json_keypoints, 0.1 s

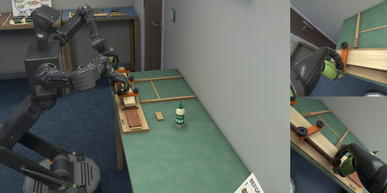R 405 -162 101, 0 0 -100, 99 15 0, 37, tips 15 20 124, 24 73 125, 6 72 125, -10 40 66, -21 39 60. L 408 159 101, 0 0 -100, -80 -60 0, 37, tips 15 -21 124, 24 -73 126, 6 -73 125, -10 -40 66, -22 -39 60. Base. Camera 234 -1685 916, 17 86 -48, 98 -20 0
{"right": {"points": [405.5, -162.2, 221.3, 377.2, -166.6, 101.4, 433.6, -158.2, 101.3], "thumb": [14.6, 20.5, 123.9], "index": [24.1, 72.7, 125.4], "middle": [5.9, 72.4, 125.5], "ring": [-9.9, 40.0, 66.0], "little": [-21.4, 39.3, 59.7]}, "left": {"points": [408.0, 158.7, 221.1, 385.6, 141.8, 101.0, 431.2, 175.5, 101.1], "thumb": [15.4, -21.2, 123.9], "index": [23.9, -72.7, 125.7], "middle": [6.0, -73.1, 125.4], "ring": [-10.0, -40.5, 66.0], "little": [-21.6, -38.8, 59.6]}, "base": [0.0, 0.0, 0.000]}

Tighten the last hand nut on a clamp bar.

{"right": {"points": [405.6, -162.8, 221.2, 377.1, -167.1, 101.3, 433.6, -158.6, 101.2], "thumb": [14.8, 20.6, 123.9], "index": [24.1, 72.8, 125.3], "middle": [5.8, 72.8, 125.0], "ring": [-10.0, 39.8, 66.3], "little": [-21.2, 39.3, 59.8]}, "left": {"points": [409.1, 158.1, 220.7, 397.2, 133.0, 100.8, 419.0, 183.3, 100.6], "thumb": [15.3, -23.1, 124.4], "index": [23.9, -69.7, 125.7], "middle": [6.0, -70.6, 125.3], "ring": [-10.0, -40.4, 65.2], "little": [-20.9, -38.9, 59.0]}, "base": [-0.1, 0.1, 0.000]}
